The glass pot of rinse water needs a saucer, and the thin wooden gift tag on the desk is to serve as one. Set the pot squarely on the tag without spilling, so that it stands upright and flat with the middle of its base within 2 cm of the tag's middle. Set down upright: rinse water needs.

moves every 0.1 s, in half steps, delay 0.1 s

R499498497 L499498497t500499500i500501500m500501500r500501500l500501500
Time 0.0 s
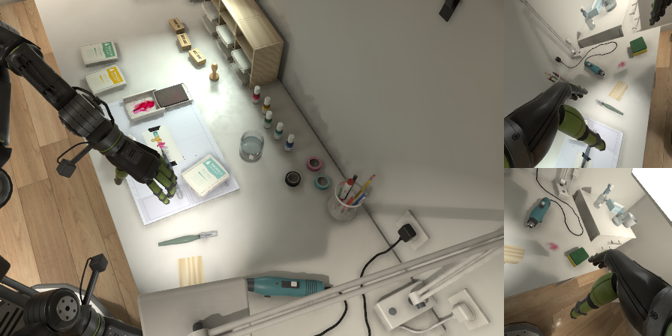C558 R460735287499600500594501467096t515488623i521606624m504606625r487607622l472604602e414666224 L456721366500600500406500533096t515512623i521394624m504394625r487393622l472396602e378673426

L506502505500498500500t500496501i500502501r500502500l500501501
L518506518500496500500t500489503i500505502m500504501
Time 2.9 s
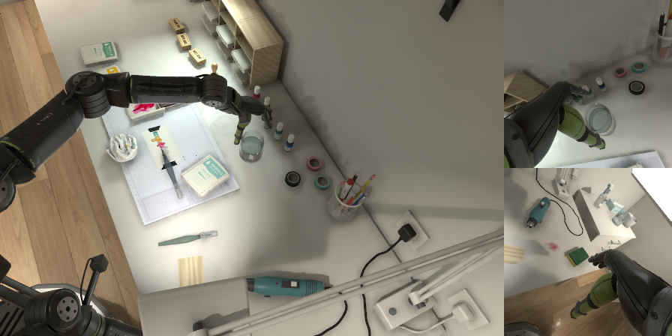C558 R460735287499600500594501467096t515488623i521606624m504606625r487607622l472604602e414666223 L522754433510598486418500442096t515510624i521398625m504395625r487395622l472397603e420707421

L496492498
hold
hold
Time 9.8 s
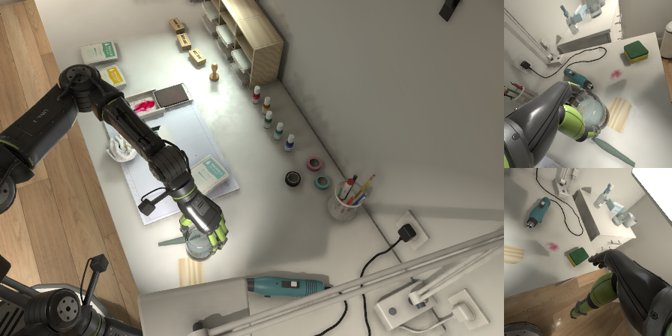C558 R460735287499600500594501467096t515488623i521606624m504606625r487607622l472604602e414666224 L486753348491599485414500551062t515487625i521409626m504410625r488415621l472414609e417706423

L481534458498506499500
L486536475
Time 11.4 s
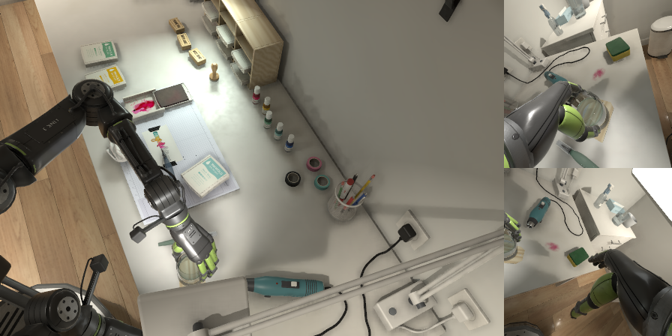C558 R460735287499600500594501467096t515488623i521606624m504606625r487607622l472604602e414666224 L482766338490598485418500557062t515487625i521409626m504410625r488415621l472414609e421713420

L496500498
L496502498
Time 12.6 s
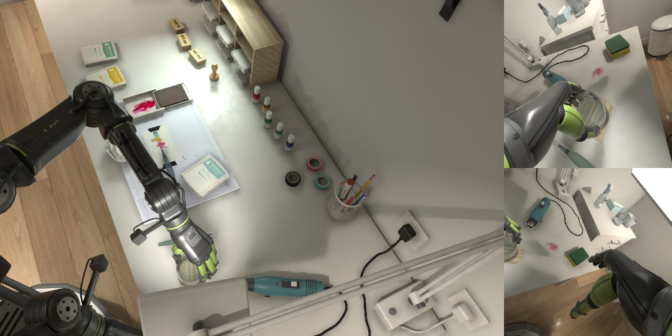C558 R460735287499600500594501467096t515488623i521606624m504606625r487607622l472604602e414666224 L482769338490598485418500557062t515487625i521409626m504410625r488415621l472414609e422714419

hold
L498496499
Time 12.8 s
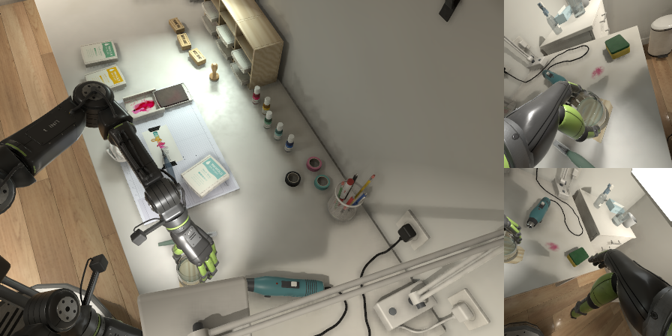C558 R460735287499600500594501467096t515488623i521606624m504606625r487607622l472604602e414666224 L482769338490598486418500557062t515487625i521409626m504410625r488415621l472414609e422714419

hold
hold
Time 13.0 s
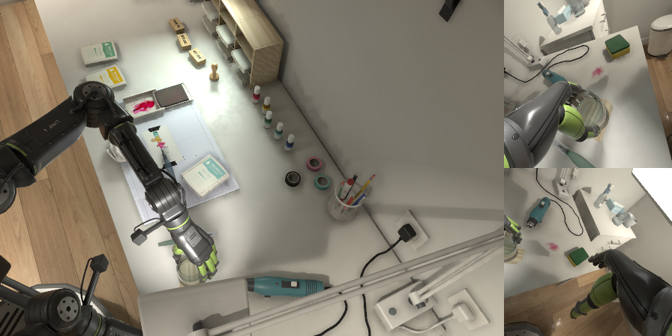C558 R460735287499600500594501467096t515488623i521606624m504606625r487607622l472604602e414666224 L482769338490598486418500557062t515487625i521409626m504410625r488415621l472414609e422714419

hold
L498498499t501475495i499513500m501512498
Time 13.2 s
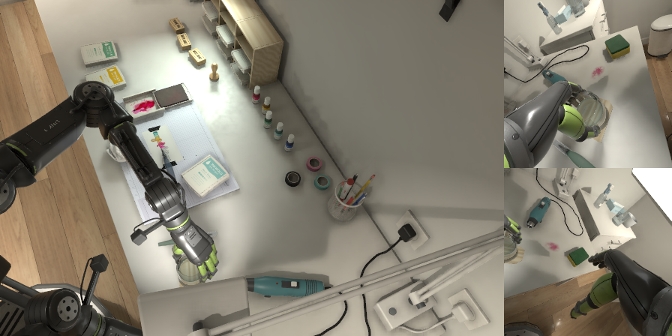C558 R460735287499600500594501467096t515488623i521606624m504606625r487607622l472604602e414666224 L482769338490598486418500557062t515487625i521409626m504410625r488415621l472414609e422714419

Lt500492499i500504500m500504499
Lt500501500i500499500m500499500r500499500l500499500
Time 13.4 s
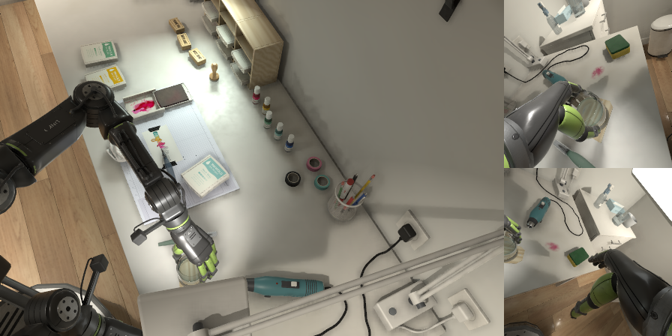C558 R460735287499600500594501467096t515488623i521606624m504606625r487607622l472604602e414666224 L482769338490598486418500557062t515487625i521409626m504410625r488415621l472414609e422714419

Lt500503500i500497500m500497500r500496500l500497500
Lt500505500i500495501m500495501r500494500
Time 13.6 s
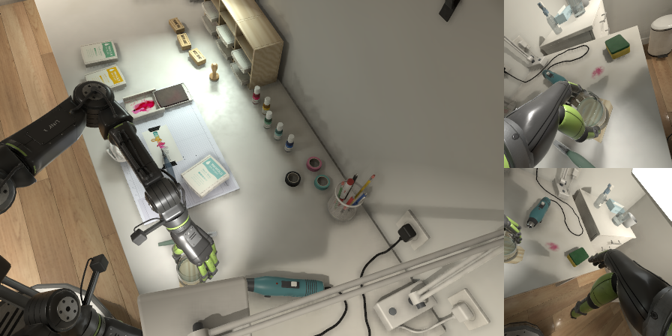C558 R460735287499600500594501467096t515488623i521606624m504606625r487607622l472604602e414666224 L482769338490598486418500557064t516488625i521408626m504409625r488415621l472414609e422714419

Lt500523498i500490499m500483500r500486500l500489496
Lt500521499i500491499m500487500r500488500l500490496
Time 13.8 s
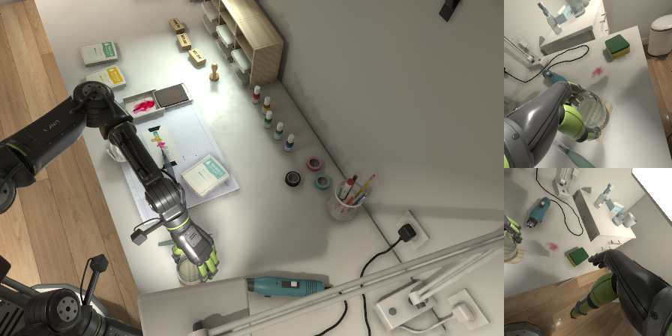C558 R460735287499600500594501467096t515488623i521606624m504606625r487607622l472604602e414666224 L482769338490598485418500557069t516490625i521405626m504407625r488412621l472411609e422714419

Lt500514499i500491497m500495499r500490500
Lt500502500i500495499m500503500l500494497
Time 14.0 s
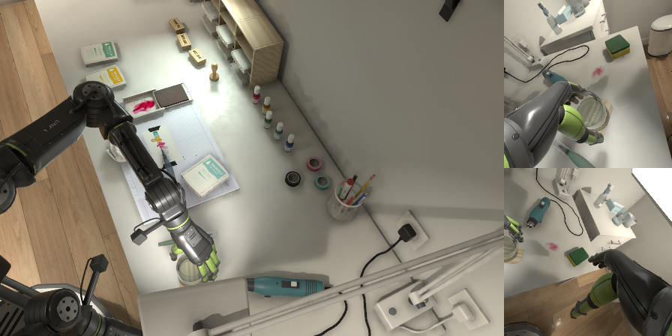C558 R460735287499600500594501467096t515488623i521606624m504606625r487607622l472604602e414666224 L482769338490598485418500557095t516507624i521398625m504395626r488403622l472404607e422714419

hold
L496496500t499498500l500498499
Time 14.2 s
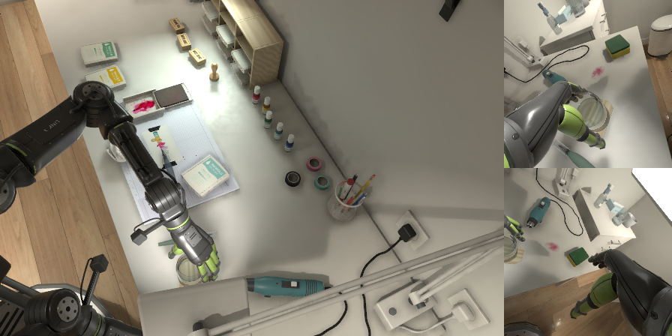C558 R460735287499600500594501467096t515488623i521606624m504606625r487607622l472604602e414666224 L482769338490598485418500557096t516509624i521395624m504397625r488399622l472401605e422714419

L497486501
L500472500i500502501
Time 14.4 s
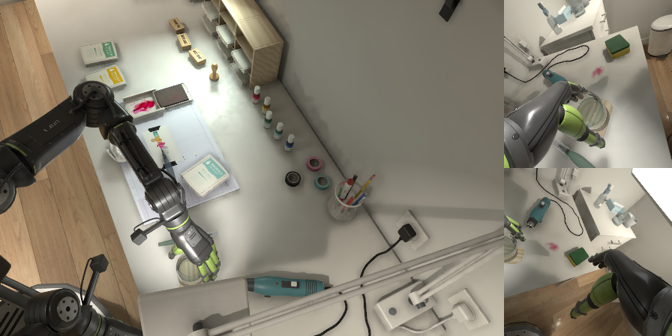C558 R460735287499600500594501467096t515488623i521606624m504606625r487607622l472604602e414666224 L482769338490598485418500557096t516508624i521393624m504398626r488399622l472400605e421714419

L499456502i500505502
L497444505
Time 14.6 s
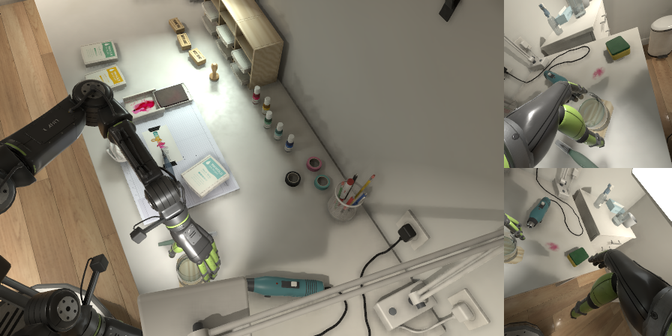C558 R460735287499600500594501467096t515488623i521606624m504606625r487607622l472604602e414666224 L482766338490598486418500557096t515507624i521393624m504398626r488399622l472399604e421713420

L493434514
L483430523
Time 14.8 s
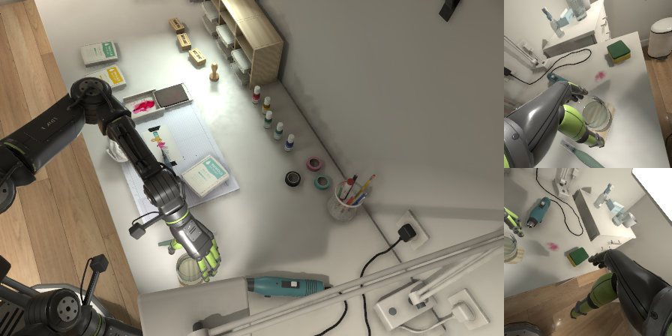C558 R460735287499600500594501467096t515488623i521606624m504606625r487607622l472604602e414666224 L482761339490598485417500556095t515507624i521397625m504398626r488399622l472399604e421711420

L471438539
L460452549
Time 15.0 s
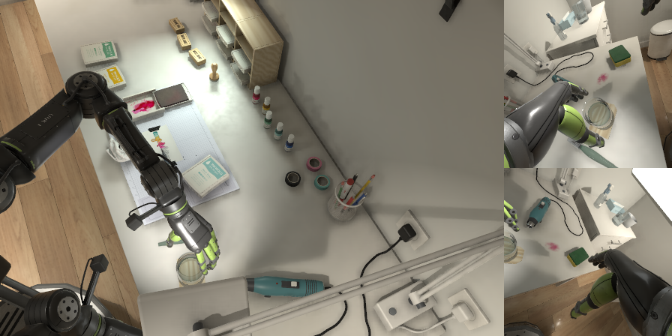C558 R460735287499600500594501467096t515488623i521606624m504606625r487607622l472604602e414666224 L481753341490598485417500556094t515507624i521398626m504398626r488399622l472399604e419707422

L458468550
L461480545502502501500
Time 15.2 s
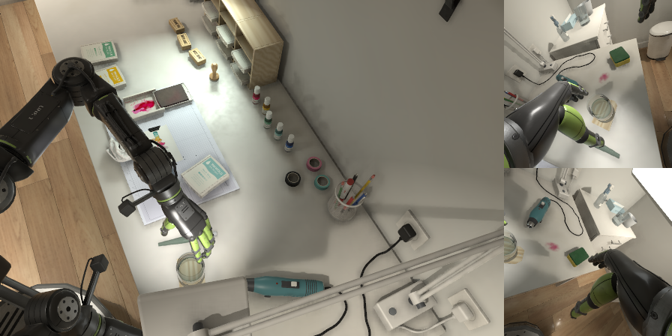C558 R460735287499600500594501467096t515488623i521606624m504606625r487607622l472604602e414666224 L477748347490598485417500556094t515507624i521398626m504398626r488399622l472399604e412698425

L470488536
L477492526500500500500
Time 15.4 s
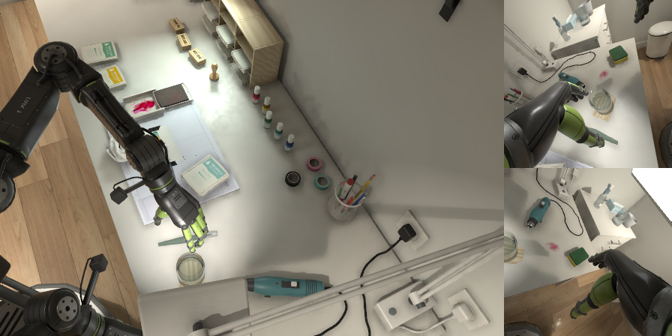C558 R460735287499600500594501467096t515488623i521606624m504606625r487607622l472604602e414666224 L473746352490598486417500557094t515507624i521398626m504398626r488399622l472399604e406689427

L488494514
L495496504
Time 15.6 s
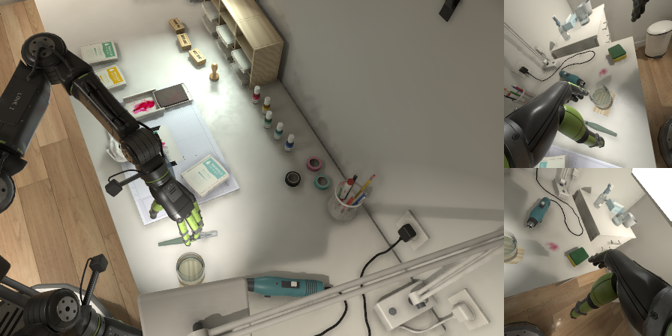C558 R460735287499600500594501467096t515488623i521606624m504606625r487607622l472604602e414666224 L471745356490598486418500557094t515507624i521398626m504398626r488399622l472399604e401685427

hold
hold
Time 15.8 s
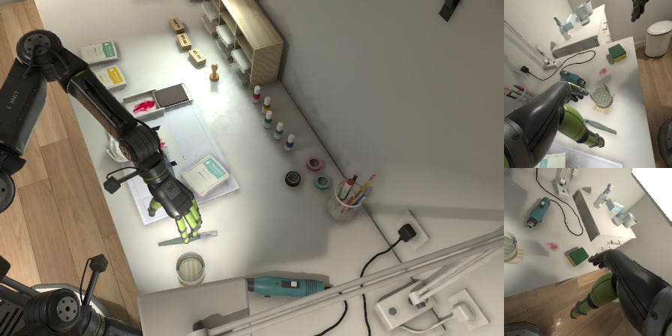C558 R460735287499600500594501467096t515488623i521606624m504606625r487607622l472604602e414666224 L470745356490598485417500556094t515507624i521398626m504398626r488399622l472399604e400684427

hold
hold
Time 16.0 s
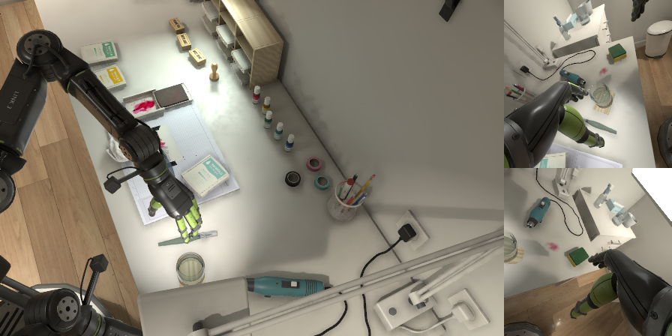C558 R460735287499600500594501467096t515488623i521606624m504606625r487607622l472604602e414666224 L470745356490598485417500556094t515507624i521398626m504398626r488399622l472399604e400684427

hold
hold
